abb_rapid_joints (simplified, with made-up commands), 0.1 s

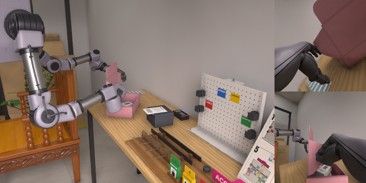R joints -6 18 108 98 -47 -41, 466 -126 155, 24 84 -48, 72 18 67, 0, tips 15 38 124, 20 48 125, 5 47 123, -11 51 122, -29 52 110. L joints 37 4 63 59 -67 -64, 675 139 120, 24 -37 -90, -51 74 -44, 80, tips 15 1 125, 25 -95 125, 5 -94 125, -15 -95 122, -38 -93 108. Torso joints 457. Base. Camera -215 -1241 588, 58 75 -31, 79 -61 0
T_ROB_R: MoveAbsJ [-6.3,17.7,108.4,98.4,-46.5,-40.7], v10, fine, tool0;
T_ROB_R: g_MoveTo 0.0;
T_ROB_R: Set_thumb [14.6,38.3,124.2];
T_ROB_R: Set_index [20.5,48.2,124.8];
T_ROB_R: Set_middle [5.0,46.7,123.4];
T_ROB_R: Set_ring [-11.1,51.0,121.9];
T_ROB_R: Set_little [-29.1,52.2,109.5];
T_ROB_L: MoveAbsJ [37.4,4.3,62.7,58.6,-67.5,-64.4], v10, fine, tool0;
T_ROB_L: g_MoveTo 80.3;
T_ROB_L: Set_thumb [14.9,0.8,124.6];
T_ROB_L: Set_index [24.9,-94.6,124.9];
T_ROB_L: Set_middle [5.0,-94.5,125.4];
T_ROB_L: Set_ring [-15.1,-94.7,121.7];
T_ROB_L: Set_little [-37.7,-93.0,107.6];
Set_torso [457.1];
Set_base [0.0,0.0,0.0];

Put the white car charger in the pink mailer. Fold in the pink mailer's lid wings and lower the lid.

T_ROB_R: MoveAbsJ [-6.6,19.7,108.0,101.6,-46.6,-42.3], v150, fine, tool0;
T_ROB_R: g_MoveTo 0.6;
T_ROB_R: Set_thumb [14.6,43.5,123.2];
T_ROB_R: Set_index [20.5,50.1,124.8];
T_ROB_R: Set_middle [5.0,49.4,125.3];
T_ROB_R: Set_ring [-10.7,51.9,121.9];
T_ROB_R: Set_little [-29.4,52.2,109.5];
T_ROB_L: MoveAbsJ [36.9,4.1,63.4,58.3,-67.6,-64.4], v40, fine, tool0;
T_ROB_L: g_MoveTo 80.6;
T_ROB_L: Set_thumb [14.9,1.3,124.5];
T_ROB_L: Set_index [24.7,-95.2,125.7];
T_ROB_L: Set_middle [5.0,-94.3,125.4];
T_ROB_L: Set_ring [-15.3,-94.5,121.7];
T_ROB_L: Set_little [-37.6,-93.1,107.8];
